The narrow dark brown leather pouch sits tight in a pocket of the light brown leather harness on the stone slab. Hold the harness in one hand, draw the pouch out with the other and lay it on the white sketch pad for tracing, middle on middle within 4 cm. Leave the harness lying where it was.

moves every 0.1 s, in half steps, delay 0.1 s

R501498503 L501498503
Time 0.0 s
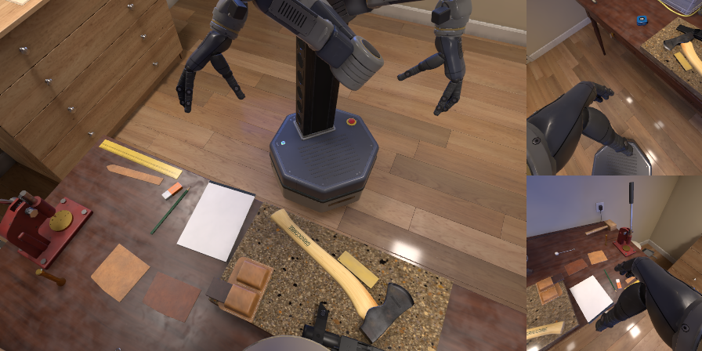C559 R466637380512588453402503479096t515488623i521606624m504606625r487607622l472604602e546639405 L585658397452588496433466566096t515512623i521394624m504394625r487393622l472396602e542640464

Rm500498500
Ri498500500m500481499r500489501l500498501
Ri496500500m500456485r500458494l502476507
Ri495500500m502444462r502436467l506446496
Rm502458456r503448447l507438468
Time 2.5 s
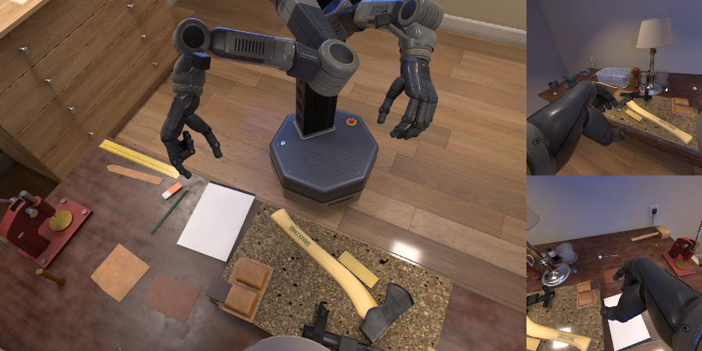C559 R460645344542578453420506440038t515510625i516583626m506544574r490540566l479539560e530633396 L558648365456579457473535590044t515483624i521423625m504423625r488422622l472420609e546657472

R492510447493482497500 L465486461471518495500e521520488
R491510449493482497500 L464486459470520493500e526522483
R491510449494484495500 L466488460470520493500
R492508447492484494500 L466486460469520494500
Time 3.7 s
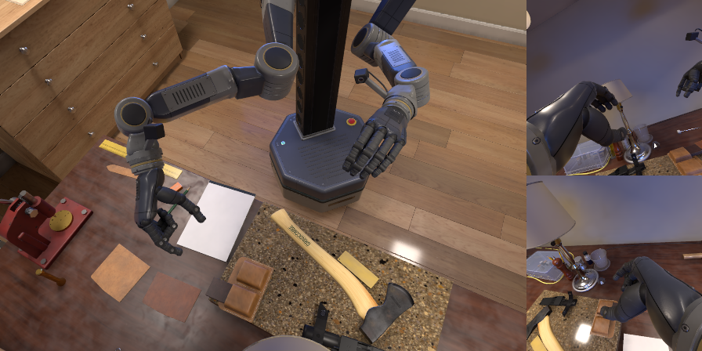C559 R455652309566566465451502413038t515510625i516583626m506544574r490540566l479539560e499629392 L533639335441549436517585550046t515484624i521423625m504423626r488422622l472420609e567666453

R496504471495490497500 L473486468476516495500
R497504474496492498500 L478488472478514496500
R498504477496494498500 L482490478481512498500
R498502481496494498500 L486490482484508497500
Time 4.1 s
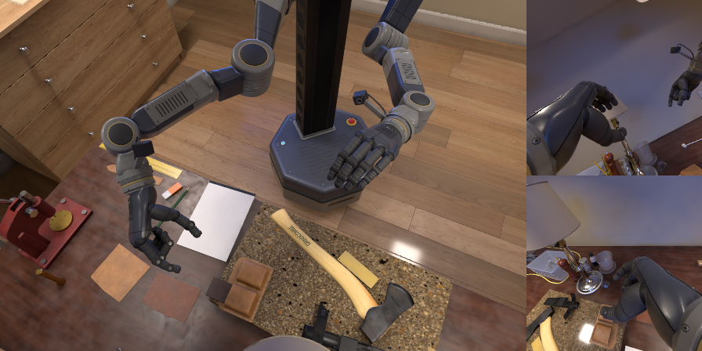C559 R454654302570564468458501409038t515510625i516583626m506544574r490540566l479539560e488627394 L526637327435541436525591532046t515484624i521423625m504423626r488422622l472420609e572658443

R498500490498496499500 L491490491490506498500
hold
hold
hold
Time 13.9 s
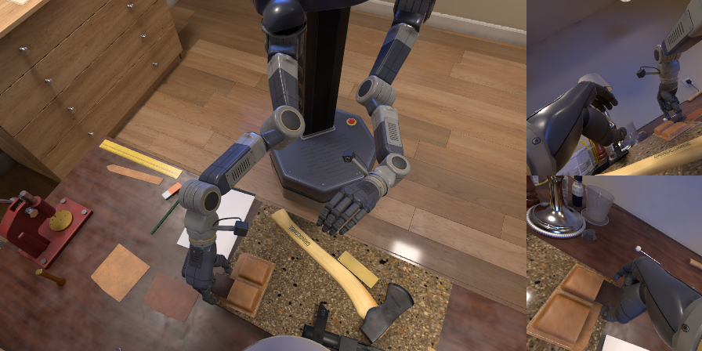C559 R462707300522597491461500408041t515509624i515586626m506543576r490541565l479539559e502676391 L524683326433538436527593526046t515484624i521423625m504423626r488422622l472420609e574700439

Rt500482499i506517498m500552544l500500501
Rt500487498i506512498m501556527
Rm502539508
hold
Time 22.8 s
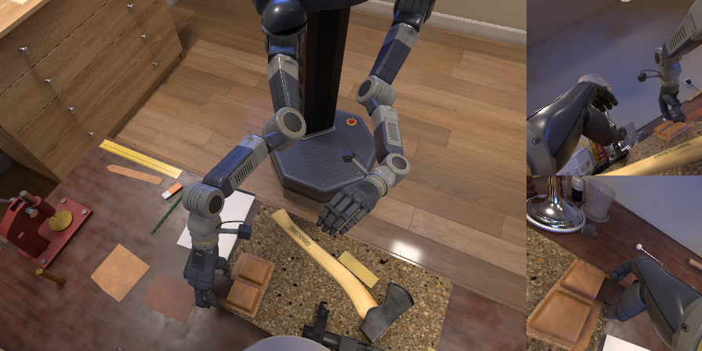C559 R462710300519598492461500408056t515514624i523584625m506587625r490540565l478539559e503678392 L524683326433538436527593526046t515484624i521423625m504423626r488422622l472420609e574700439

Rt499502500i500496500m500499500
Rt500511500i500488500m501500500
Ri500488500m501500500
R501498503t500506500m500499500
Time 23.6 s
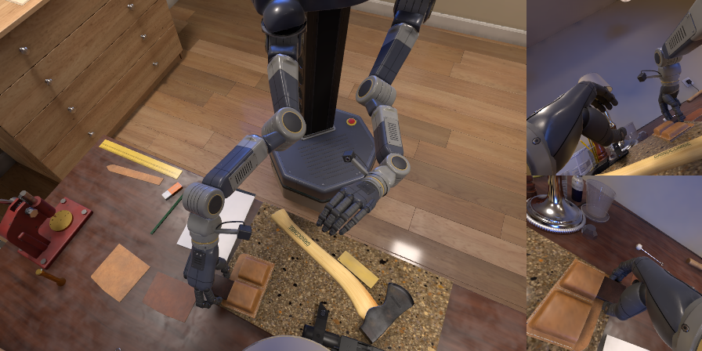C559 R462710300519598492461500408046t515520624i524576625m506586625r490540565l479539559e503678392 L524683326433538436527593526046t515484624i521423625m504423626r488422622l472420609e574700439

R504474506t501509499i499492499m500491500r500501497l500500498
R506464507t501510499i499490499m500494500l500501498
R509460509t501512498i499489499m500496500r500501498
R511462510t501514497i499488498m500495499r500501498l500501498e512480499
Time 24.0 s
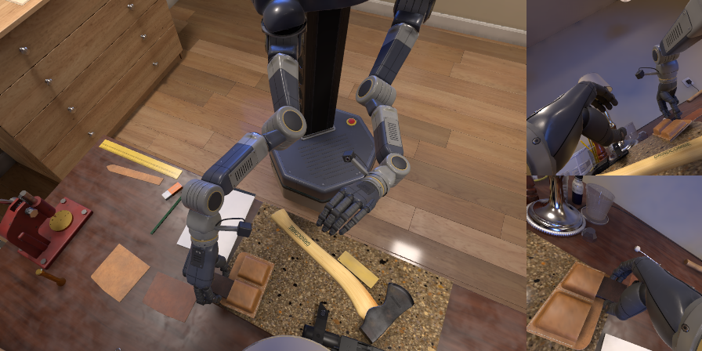C559 R462706301519598492461500408040t515522624i523576625m506578625r490541561l479540556e503676391 L524683326433538436527593526046t515484624i521423625m504423626r488422622l472420609e574700439

R510472511t502516497i499487498m500495499
R507484508t503517496i499486497m500495499r500501498l500500498
R505492504t503518496i499486497m500495499
Rt503519495i499485497m500494499l500501499
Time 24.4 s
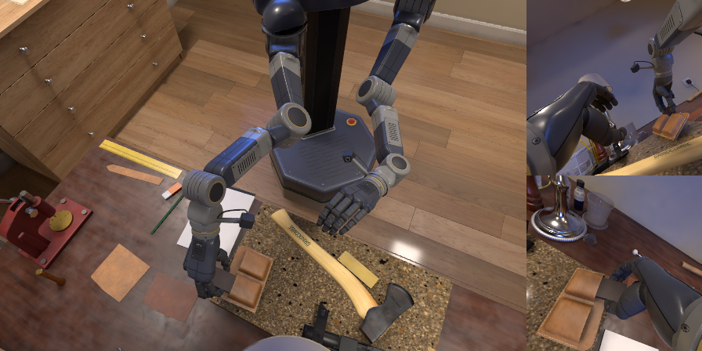C559 R464700302519598491461500408036t514524624i524574625m506575624r490542559l478541554e506673391 L524683326433538436527593526046t515484624i521423625m504423626r488422622l472420609e574700439

Rt504520495i499484497m500494499r500500499
Rt504521494i498484496m500494498l501501499
Rt504523493i498483496m500493498r499501499
R498498504t504524493i497482496r499501498l500500499
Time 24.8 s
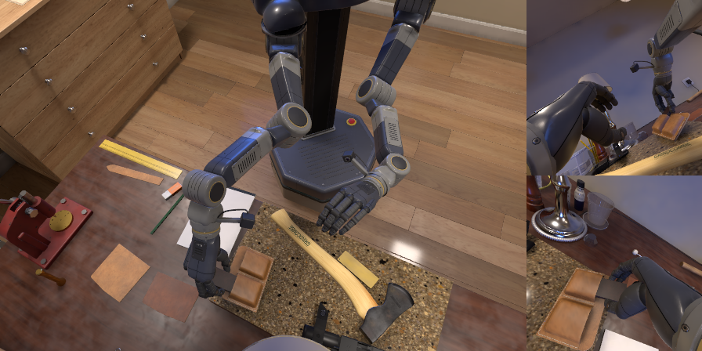C559 R464700302519598492461500408033t514525624i524573625m506573624r490542558l478541553e506673391 L524683326433538436527593526046t515484624i521423625m504423626r488422622l472420609e574700439

hold
hold
hold
R498508504
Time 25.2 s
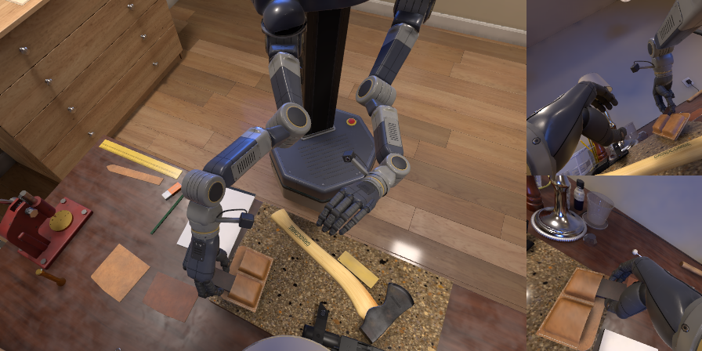C559 R464700302519598492461500408031t514526624i524572626m506572624r489543556l478541552e506673391 L524683326433538436527593526046t515484624i521423625m504423626r488422622l472420609e574700439

R496520505
R495528506
R495530506
R496526505t505523493i498482495m499492498l500500499
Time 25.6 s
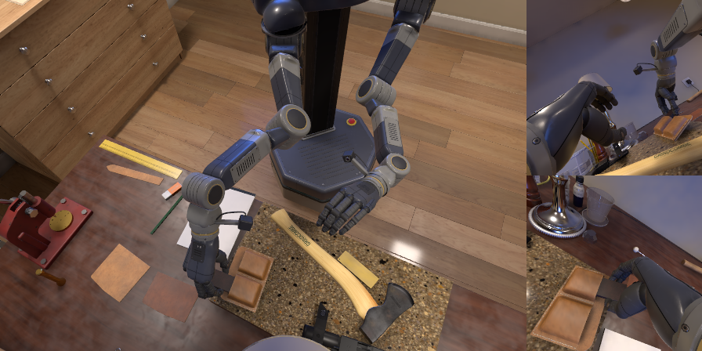C559 R463704302519598492461500408031t514526624i524572626m507573624r489543556l478541552e506675391 L524683326433538436527593526046t515484624i521423625m504423626r488422622l472420609e574700439

R496520505t504517495i499487497m499494498
R497514505t501506499i500496499m500498499l501500500
R498508504501500503500t499499500i500501500m501501500l500500501
R501500503502500505500t499498500i499502500m501502500
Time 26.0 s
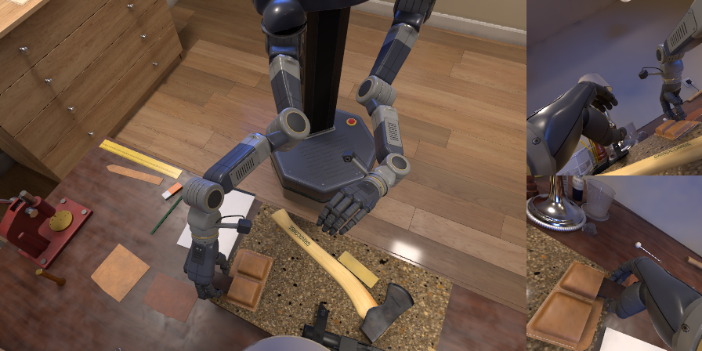C559 R461710303520598492461500408032t515525624i524572626m506574625r489543556l478542551e506678392 L524683326433538436527593526046t515484624i521423625m504423626r488422622l472420609e574700439

R504498502502500510500t499498500i499503500m500503500
R506498501507500519500t500498500i500504500m500504500
R506496501510500525500t500489500i500509500m500511500r500498503l501498503
R507496499511500527500t501487500r501497504l501499502
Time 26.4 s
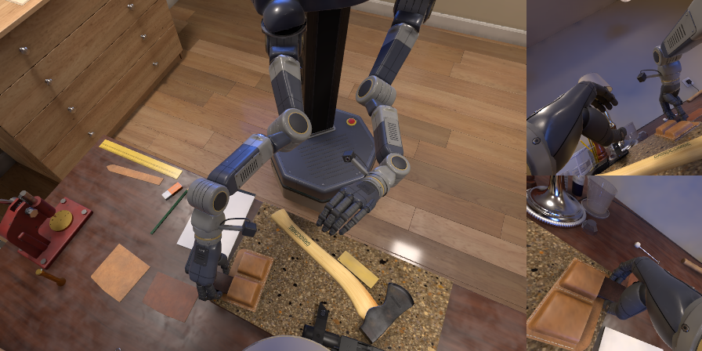C559 R462710303512599495461500408040t514522624i523576626m507577625r489543556l477541552e507679392 L524683326433538436527593526046t515484624i521423625m504423626r488422622l472420609e574700439

R507496499510500527500t501490500m500505500r501498506l501498505
R506496501507500519500t501497500i500501500m500498500l501500503
Ri500499500r500500503l501500503
R500498504500500500500t500501500r500500502
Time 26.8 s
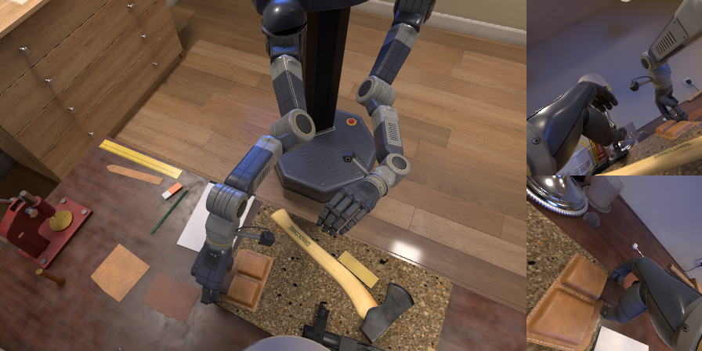C559 R462710303494600503461500408059t515510624i524584626m507585625r490540562l478539556e509680392 L524683326433538436527593526046t515484624i521423625m504423626r488422622l472420609e574700439

Rr500500502l500500502
Rt500502500i500497500m500498500r500500503l500499503
R502500501500494500500t500506500i500498500m500497500r500500502l500499502
R501500498500488500500t500503500i500498500
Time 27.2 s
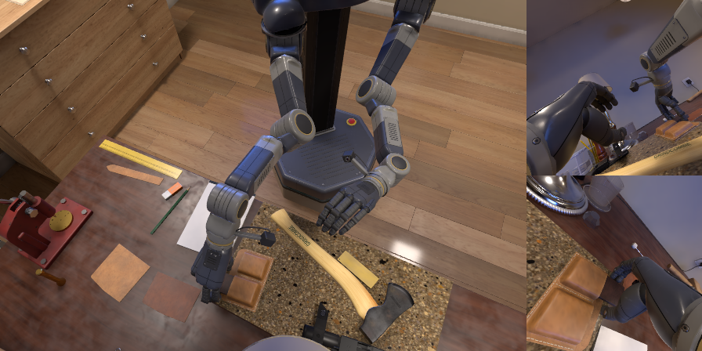C559 R462710303494600503461500408056t515511624i523582626m507582625r490540565l478539558e509680392 L524683326433538436527593526046t515484624i521423625m504423626r488422622l472420609e574700439

Rt500510500i500490500m500490500
Rt500511500i500488500m500488500
Rt500502500i500499500m500499500
Rt500509499i500498499m499499499r500500499l501500499
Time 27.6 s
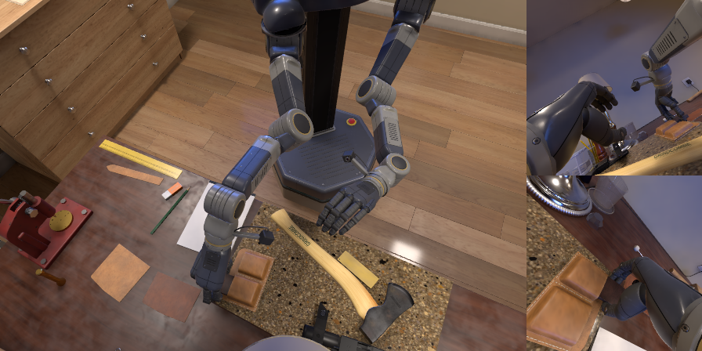C559 R462710302493600503465500406043t515517625i524576626m507575626r490540566l478539560e508679392 L524683326433538436527593526046t515484624i521423625m504423626r488422622l472420609e574700439

Rt501518496i499495498m499496497r500500497l501500497
R501498503498500499500t502522495i499491498m499491497 L500496504
R503494504496500500500t502519495r500500497l501500497 L499492506507500503500
R504488506489500504500t502521495i499487498m500487497r500500497l501500497 L498488508516498508500
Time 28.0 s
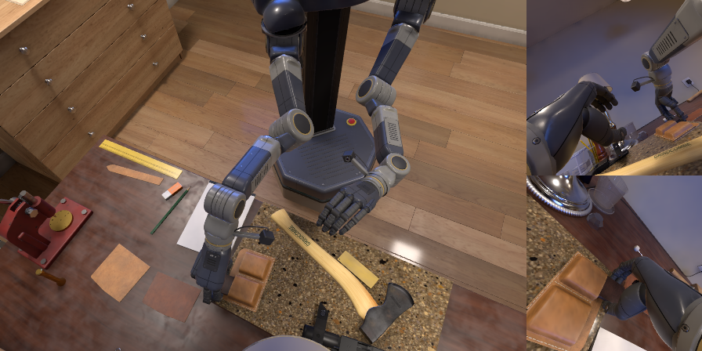C559 R462710302494600502466500406039t515521624i523575625m506576625r490540563l479539557e508679392 L524683326433538436527593526046t515484624i521423625m504423626r488422622l472420609e574700439

R502480510481500507500m500487497 L497484512524498511500
R505474513476500509500i500487498m500487497r500500497l500500498 L494482513528498511500
R506472516473500510500t501513498i500493499m500492499r499500497l500500498e550536517 L494478513532498513500
R508472517468500512500e551538519 L495476515533498515500
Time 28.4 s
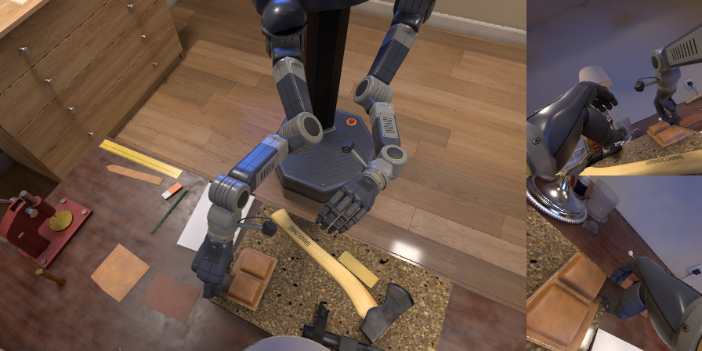C559 R462706303489599489466486407034t515523624i523572625m506572624r491540560l480539554e515686394 L523681328431543442520588542046t515484624i521423625m504423626r488422622l472420609e572702440

R507472519466500511500t501513497m499494498r500501498l500501498 L495476515533498515500
R507472523468500512500 L494478513533498514500
R507474523467500513500r500501499 L494478513533498514500
R509476524465500512500t501514497m500493498r499501499l500501499 L494480513533498515500
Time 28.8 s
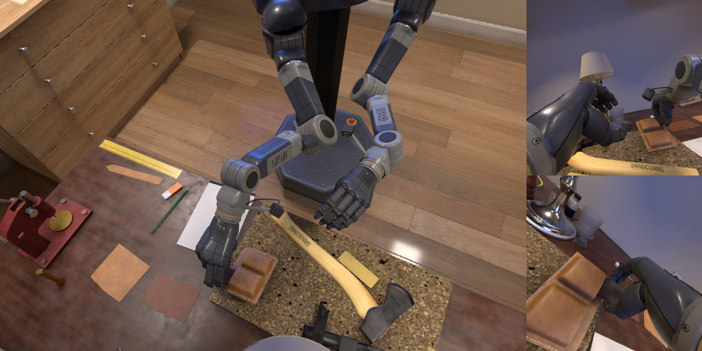C559 R463700306481592466468461413034t515523624i523572625m506572625r490541557l479540552e526695399 L522676330427549453511576564046t515484624i521423625m504423626r488422622l472420609e569700441

R510478527466500511500t501517496i500492498m500492498 L496480514533496515500
R510480527466500511500t501519495i499491498m500491497r500501499 L493480514535498514500
R510482527465500512500t501520495m500490497r500502499l500501500 L494478513535498514500
R511484529465502512500 L494480513533498514500
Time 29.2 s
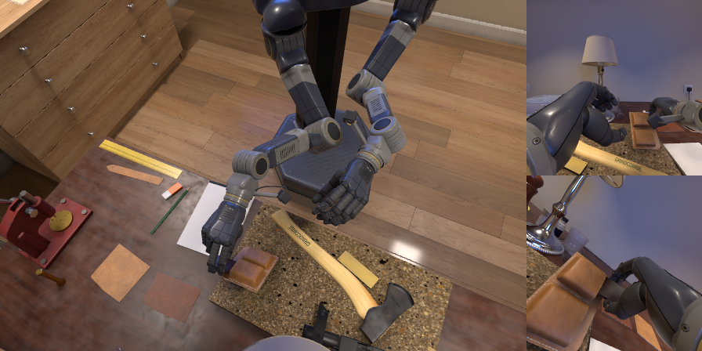C559 R465695310473578443473437427034t515523624i524572625m506572625r490541557l478541551e531708408 L520672333422552465502558581046t515484624i521423625m504423626r488422622l472420609e566696442

R511486529466502511500i499490498 L494480513533498514500
R512486530465500512500 L494480513533498514500
R512482532465498512500 L494482513533498515500
R515474534466494511500 L494480513531498514500
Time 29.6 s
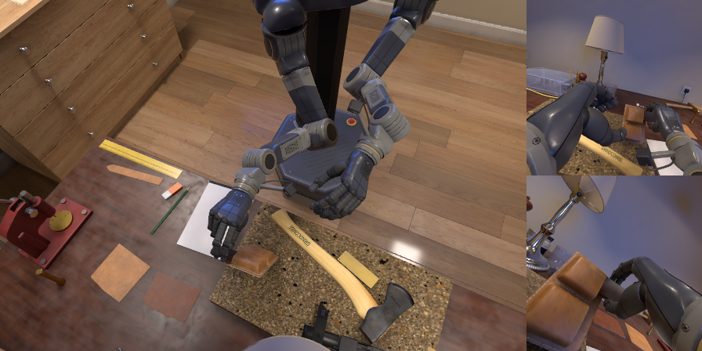C559 R467691316465557426480418446033t515524624i523572625m507572625r490543556l478542551e530722420 L518668336417551477495535594046t515484624i521423625m504423626r488422622l472420609e563689441

R516464536466492511500 L496480514532498513500e492462494
R518456537466490511500 L496482514530498512500
R520454538467488509500 L497484512526498510500
R522458539470486508500 L498488510523498508500
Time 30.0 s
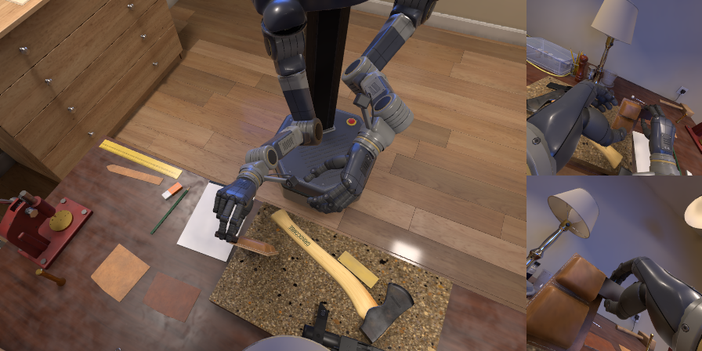C559 R470683323466533412490406468032t514524624i523571625m507572625r490543556l478542551e520733433 L517664339412546488491510599046t515484624i521423625m504423626r488422622l472420609e561682440

R523468540479480503500 L498490508516498508500
R524478538487474500500e421516545 L499492506513500506500
R525480536488474501500e428510541 L499492506509500504500
R524482533490476502500e435504536
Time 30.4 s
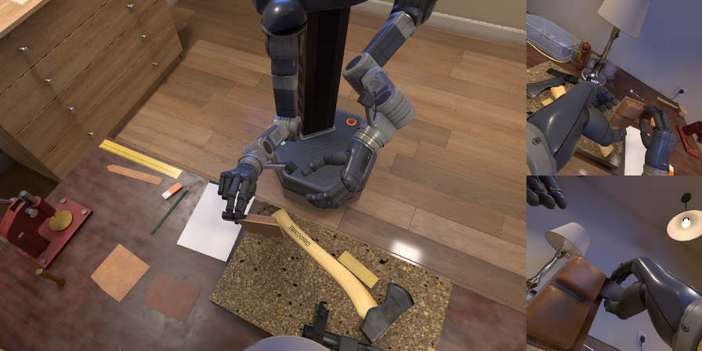C559 R475675331478517404496401484032t514524624i523571625m507572625r490543556l478542551e504739443 L516662340410542493490495599046t515484624i521423625m504423626r488422622l472420609e561678439

R523484531491476500500e444500529
R519484529494478499500t504519495i499491498m499490497e466500521
R517484526494482499500e488500512
R517486521494484499500e499502506
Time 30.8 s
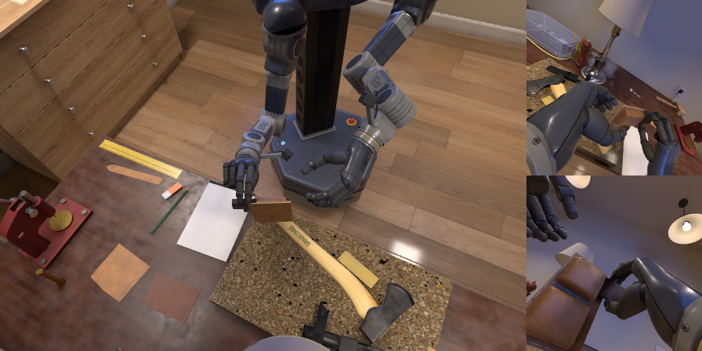C559 R480672337495511401499401489032t514524624i523571625m507572625r490543556l478542551e493740451 L516662340409542494490494599046t515484624i521423625m504423626r488422622l472420609e561678439

R510490516496490500500
R505492509497494501500
hold
hold
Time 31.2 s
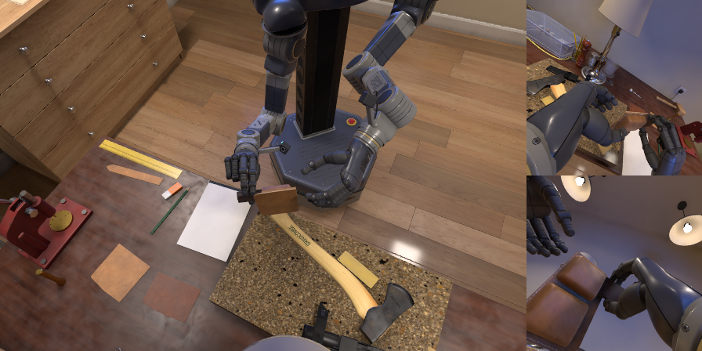C559 R483670340503507400500400493032t516524624i523571625m506572625r490543556l478542551e493740452 L516662340409542493490494599046t515484624i521423625m504423626r488422622l472420609e561678439

L499500502t500499500m500502499r500501500l500501500
L490504502501500498500t500497500i500501500r500503500l500503500
L477510502t501488499i500505500m500504499
L466518502502502496500t500497500i500501500m500501500
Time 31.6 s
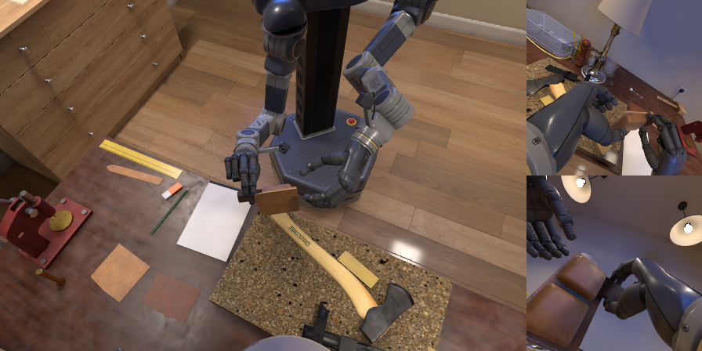C559 R483670340503507400501400493032t516524624i523571625m506572625r490543556l478542551e493740452 L514663340410543494490493599043t515482624i521423625m504425625r488423622l472422609e561678439

L462522502503502495500t500489498i500506499m500503499r500501500
Rt501519495 L466518502t499505501i500500501m500499501
L470514503501500498500i500500501
L477512502502500496500m500499501
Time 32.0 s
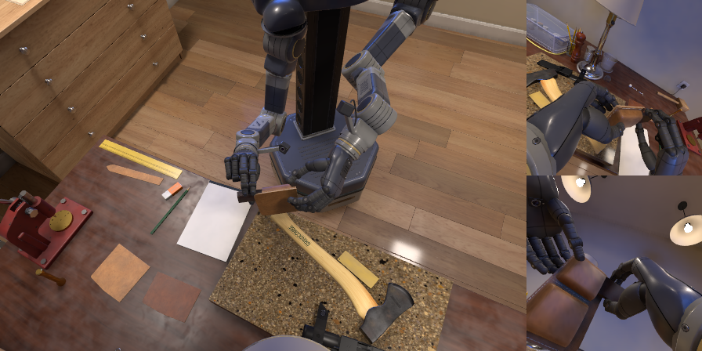C559 R483670340503507400500400493032t515524624i523571625m506572625r490543556l478542551e493740452 L506668340411545495491492599034t515476624i521427625m504426625r488425622l472423609e561677439

L484508501
L492504503
hold
hold
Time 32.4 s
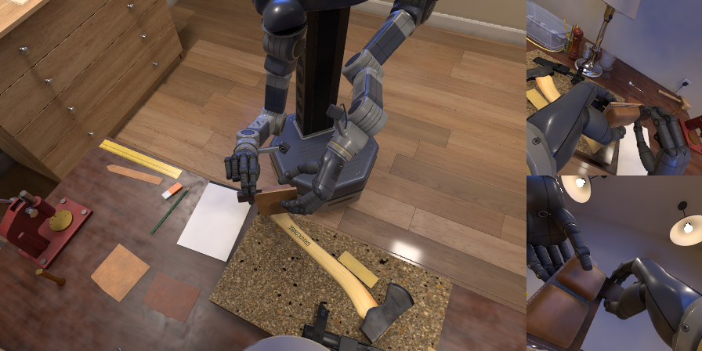C559 R483670340503507400500400493032t515524624i523571625m506572625r490543556l478542551e493740452 L502670340412547496491492599040t515481625i521426626m504426625r488425622l472423609e560676439

Lt500495500i500506500m500505500r500504500l500504500
Lt500487500i500514500m500512500r500512500l500512500
Lt500487500i500514500m500512500r500512500l500512500
Lt500488500i500508500m500512500r500513500l500512500
Lt500501499i500503499m500506499r500506500l500505500
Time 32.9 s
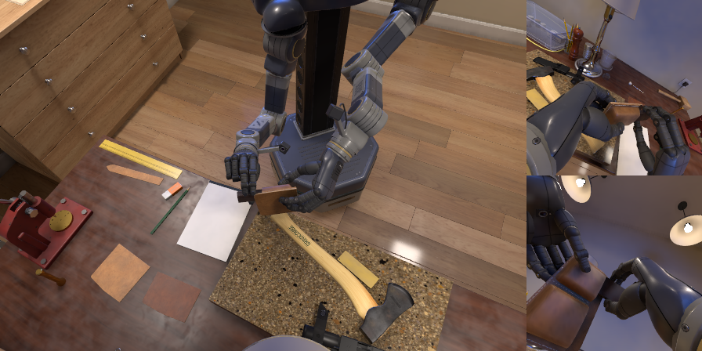C559 R483670340503507400500400493032t515524624i523571625m506572625r490543556l478542551e493740452 L502670340412546496491492599020t515471625i521437626m504435626r488434622l472433609e560676439

Lt501493498i500507498m500502499r500506500l500507500
Lt502481493i500511496m500502497r500503499
Lt503470489i499515495m500504497r500503499
Lt503468488i499515495m500505498r500504498
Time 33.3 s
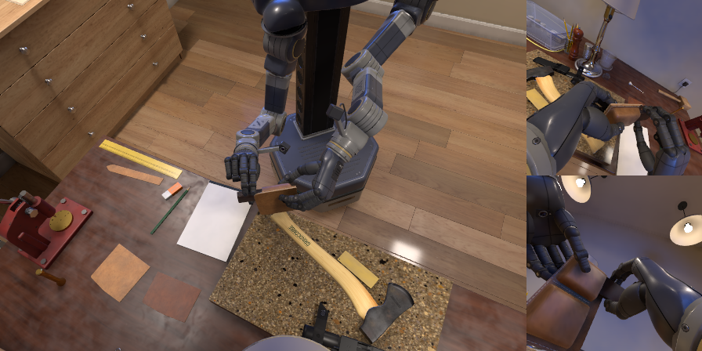C559 R483670340503507400500400493032t514524624i523571625m506572625r490543556l478542551e493740452 L502670340412547496491492599018t515472625i521440626m504439625r487440622l472441609e560677439

Lt503470488i499516494l501503499
hold
Lt502471489
Lt502472489
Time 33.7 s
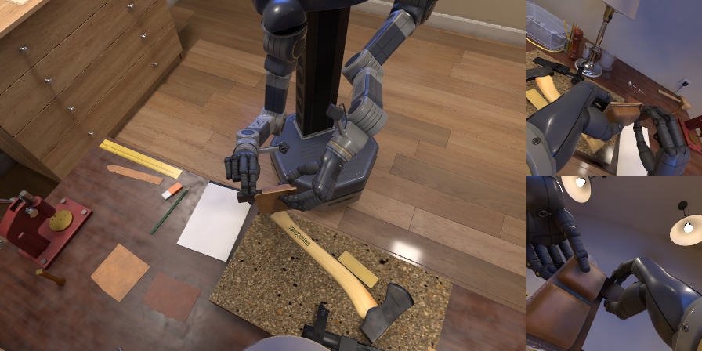C559 R483670340503507400500400493032t514524624i523571625m506572625r490543556l478542551e493740452 L502670340412547496491492599016t516470624i522439626m504439625r487440622l472442609e560677439

L501496503500500500500
R492496503
R481496502
R467498500
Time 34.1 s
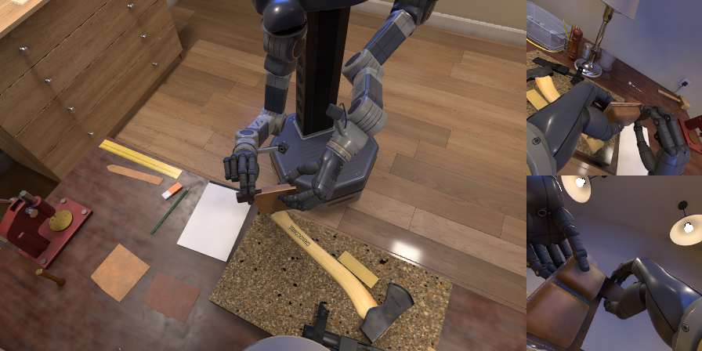C559 R482670340504507400500400493032t515524624i523571625m506572625r490543556l478542551e493740451 L502669340412547496491492599016t516470624i522439626m504439625r487440622l472442609e560676439

R457498497 L504498502
R453498498
R452498499
R454498498 Lt501471489r501504499
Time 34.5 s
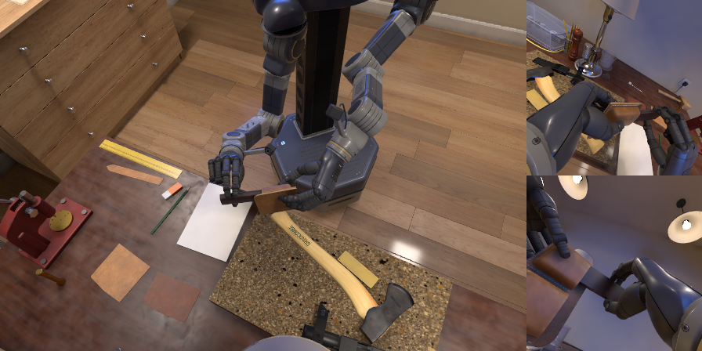C559 R472670339503507400500400493032t515524624i523571625m506572625r490543556l478542551e490739449 L502669340412547496491492599016t516470624i522439626m504439625r487440622l472442609e560676439

R459498498
R463498498
R471498500
R484498501
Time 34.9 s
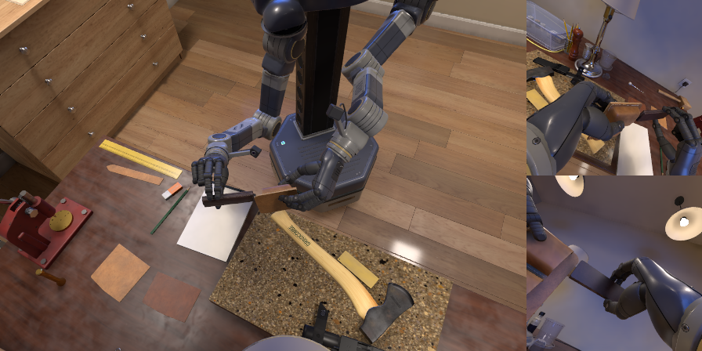C559 R463670338503507400500400493032t515524624i523571625m506572625r490543556l478542551e487737446 L502669340412547496491492599016t516470624i522439626m504439625r487441622l472442609e560676439

hold
hold
R501502503507502499500 Lt499471489l501501500
R499510506516504499500e481498517
